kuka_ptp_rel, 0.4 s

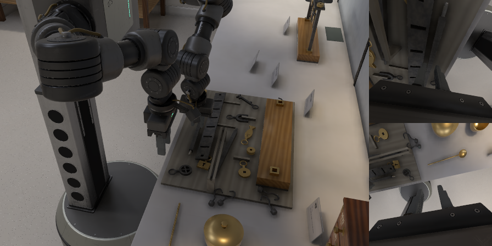R joints 123 56 -123 139 -74 9 -10, 367 -350 981, 0 0 -100, -1 -100 0, 36. L joints 93 -21 -124 89 -69 8 -73, 396 -27 803, 1 24 -97, -100 2 0, 21. Torso joints 727. Base. Camera 578 -1038 1647, -17 75 -64, 97 23 1

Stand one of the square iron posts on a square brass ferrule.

R: PTP_REL {A1 0.04, A2 0.15, A3 -0.04, A4 0.00, A5 -0.02, A6 -0.01, A7 -0.15}
L: PTP_REL {A1 -0.47, A2 -0.03, A3 -0.40, A4 -0.21, A5 0.18, A6 -0.34, A7 -0.08}
